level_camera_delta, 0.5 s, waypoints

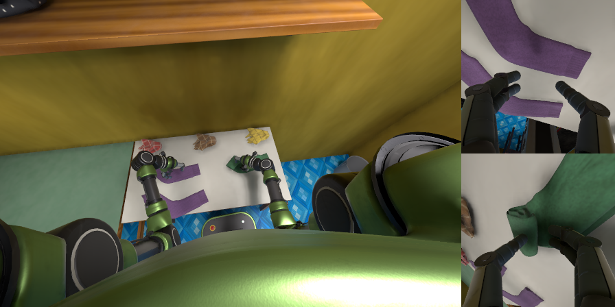R 56 906 383, -35 90 24, 74 43 -52, 33, tips 0 -26 145, 12 24 147, -12 24 147. L -315 833 303, 0 100 0, 89 0 45, 56, tips 0 37 145, 12 -36 146, -12 -36 146. Base. Head -11 63. Camera 945, 0 89 45, 100 0 0

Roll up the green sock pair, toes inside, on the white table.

R506496497475501464499t500500500i500500500m500499500 L500500500500500500501t500501500i500499500m500500500 B500500500 E500500
